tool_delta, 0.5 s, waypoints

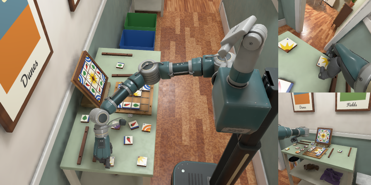R -139 1078 550, 14 99 -1, -3 0 -100, 32, tips 16 14 108, 16 79 108, 6 43 74, -10 40 66, -21 39 59. Base. Camera 1105, 0 74 67, 100 0 0

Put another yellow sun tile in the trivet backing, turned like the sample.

R496500525500500501495t500506498i500495499m500500500l500500499 B500500500
